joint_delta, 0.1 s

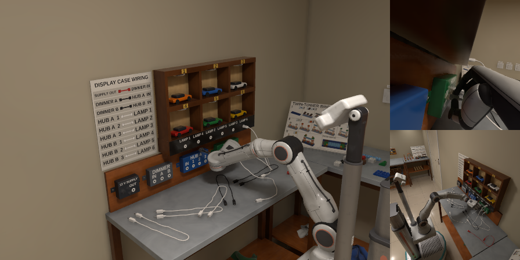R joints -4 29 88 -114 81 120, 800 -195 84, 54 -53 -65, -4 -79 61, 1, tips 23 51 154, 26 83 157, 9 64 89, -15 61 79, -32 59 72. Torso joints 290. Base. Camera -475 1135 835, 72 -62 -31, -66 -75 -4

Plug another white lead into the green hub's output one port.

R500502498501501497503t500497500i500503500m500500500r500500500l501500500 B500500500
